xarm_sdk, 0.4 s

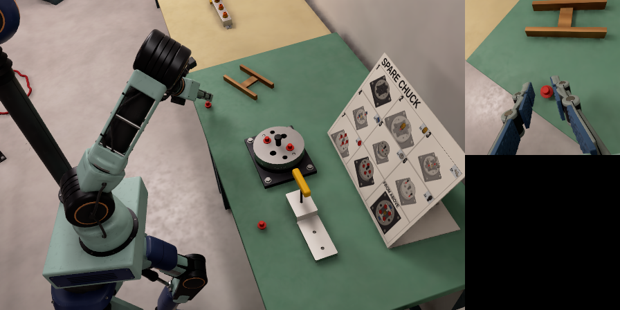R 270 518 63, 33 56 -76, 86 -51 -1, 30. Base. Camera 416 -611 1015, -5 66 -75, 99 -6 -12
arm.set_servo_cartesian([270.4, 518.0, 63.5, -179.5, -40.6, 58.8])
arm.set_gripper_position(182)
base.move(0.0, 0.0, 0.0)

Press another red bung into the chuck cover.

arm.set_servo_cartesian([276.7, 525.6, 38.1, -179.5, -40.5, 58.8])
base.move(0.0, 0.1, 0.0)
